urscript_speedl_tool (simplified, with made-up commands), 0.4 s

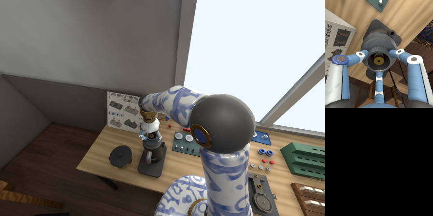R -58 581 354, 0 100 0, -16 0 -99, 53, tips 0 -35 146, 30 17 146, -29 18 146. Base. Camera 845, 0 71 70, 100 0 0

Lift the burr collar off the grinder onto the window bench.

speedl(in_tool([-0.001, 0.001, -0.016, -0.01, 0.00, -0.04]), a=5)
rq_move(186)
set_thumb([0.000, 0.000, 0.000])
set_index([0.000, 0.000, 0.000])
set_middle([0.000, 0.000, 0.000])
set_base([0.000, 0.000, 0.000])
